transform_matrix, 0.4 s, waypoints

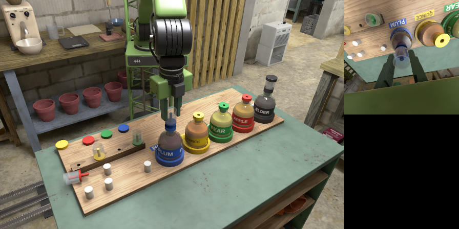R 923 75 177, 1 1 -100, -49 87 0, 34. Base. Camera 1564 29 638, -82 6 -58, 6 100 2
matrix: -0.873 -0.487 0.007 0.923 -0.487 0.873 0.005 0.075 -0.009 0.001 -1.000 0.177; gripper: 0.034
base: 0.000 0.000 0.000

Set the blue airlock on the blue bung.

matrix: -0.873 -0.487 0.007 0.923 -0.487 0.873 0.005 0.075 -0.009 0.001 -1.000 0.166; gripper: 0.000
